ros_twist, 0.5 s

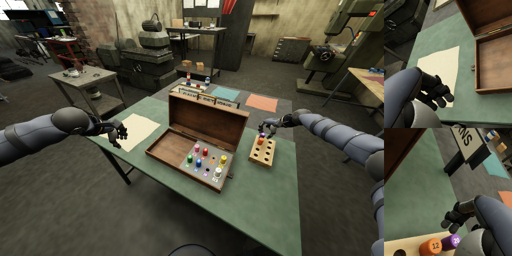R 679 -433 143, 0 0 -100, 94 34 0, 39, tips 15 20 124, 24 73 125, 6 74 125, -10 40 66, -22 39 60. L 501 302 274, 0 0 -100, -100 0 0, 34, tips 15 -22 124, 21 -72 125, 4 -71 125, -13 -73 122, -28 -74 109. Base. Head 0 42. Camera 134 0 681, 74 0 -67, 0 -100 0

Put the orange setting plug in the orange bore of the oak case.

right_twist: {linear: {x: 0.020, y: -0.013, z: -0.046}, angular: {x: 0.00, y: 0.00, z: 0.00}}
right_gripper: {position: 0.039}
right_thumb: {thumb_x: 0.000, thumb_y: 0.000, thumb_z: 0.000}
right_index: {index_x: 0.000, index_y: 0.000, index_z: 0.000}
right_middle: {middle_x: 0.000, middle_y: 0.000, middle_z: 0.000}
right_ring: {ring_x: 0.000, ring_y: 0.000, ring_z: 0.000}
right_little: {little_x: 0.000, little_y: 0.000, little_z: 0.000}
left_twist: {linear: {x: 0.000, y: 0.000, z: 0.000}, angular: {x: 0.00, y: 0.00, z: 0.00}}
left_gripper: {position: 0.034}
left_thumb: {thumb_x: 0.000, thumb_y: 0.000, thumb_z: 0.000}
left_index: {index_x: 0.000, index_y: 0.000, index_z: 0.000}
left_middle: {middle_x: 0.000, middle_y: 0.000, middle_z: 0.000}
left_ring: {ring_x: 0.000, ring_y: 0.000, ring_z: 0.000}
left_little: {little_x: 0.000, little_y: 0.000, little_z: 0.000}
cmd_vel: {linear: {x: 0.000, y: 0.000}, angular: {z: 0.000}}
head: {pan: 0.00, tilt: 0.00}
